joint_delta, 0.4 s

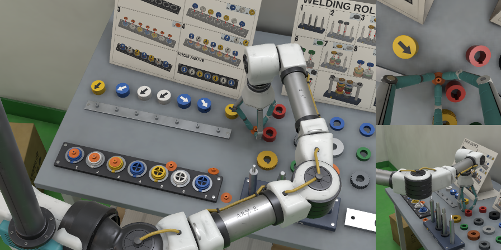R joints 89 47 -84 80 -95 91 -57, 614 -245 10, 0 -1 -100, 0 -100 1, 18, tips 0 -15 198, 14 7 198, -14 7 198. Torso joints 291. Base. Camera -312 -524 1468, 49 26 -83, 41 -91 -4

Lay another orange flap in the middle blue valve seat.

R508501502505503511504484t500507498i489494496m511494496 B500500500
